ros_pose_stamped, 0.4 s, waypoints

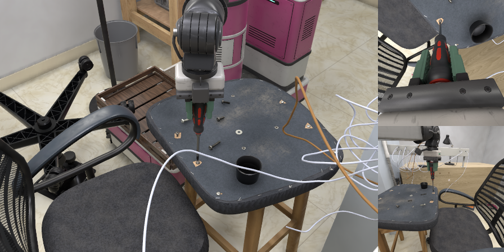R 572 559 835, 0 0 -100, -77 64 0, 30. Camera 1015 1031 1399, -48 -55 -69, -75 67 -1
pose: {position: {x: 0.5718, y: 0.5592, z: 0.8350}, orientation: {x: 0.423, y: -0.906, z: 0.002, w: 0.001}}
gripper: {position: 0.0301}

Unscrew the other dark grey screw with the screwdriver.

pose: {position: {x: 0.5716, y: 0.5595, z: 0.8325}, orientation: {x: 0.425, y: -0.905, z: 0.002, w: 0.000}}
gripper: {position: 0.0000}
